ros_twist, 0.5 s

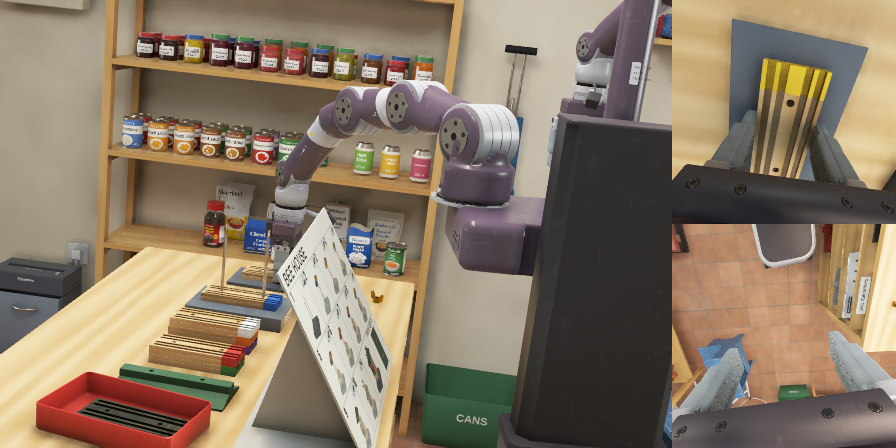R 346 -58 357, 0 0 -100, 0 100 0, 94. L 492 504 26, 0 1 -100, -99 16 0, 57. Base. Camera -1407 432 611, 97 -2 -24, 1 -99 10

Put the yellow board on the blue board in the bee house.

right_twist: {linear: {x: 0.000, y: -0.001, z: 0.000}, angular: {x: 0.00, y: 0.00, z: 0.00}}
right_gripper: {position: 0.094}
left_twist: {linear: {x: -0.035, y: 0.008, z: 0.159}, angular: {x: 0.00, y: 0.00, z: 0.00}}
left_gripper: {position: 0.046}
cmd_vel: {linear: {x: 0.000, y: 0.000}, angular: {z: 0.000}}
